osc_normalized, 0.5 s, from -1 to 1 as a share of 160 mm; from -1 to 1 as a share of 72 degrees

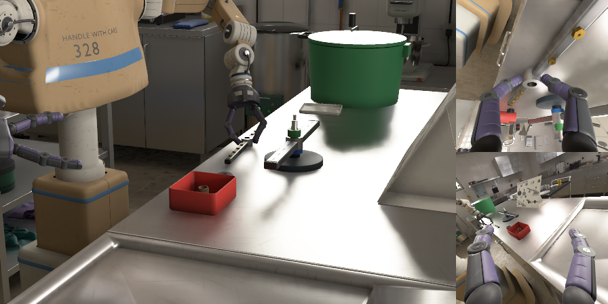R 371 -461 223, 56 82 -14, 75 -57 -34, 126, tips 0 -74 146, 0 74 147. L 306 342 18, 31 -37 -87, 77 64 0, 32, tips 0 24 146, 0 -25 146. Base. Camera 1250 -1435 585, -47 83 -29, 87 49 0

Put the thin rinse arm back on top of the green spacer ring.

[0.000, 0.000, 0.000, 0.000, 0.000, 0.000, -1.00, 0.000, 0.000, 0.000, 0.000, 0.000, 0.000, 0.000, 0.000, 0.000, 0.000, 0.000, 0.000, 0.84, 0.000, -0.148, -0.063, 0.000, 0.209, -0.095, 0.000, 0.000, 0.000]
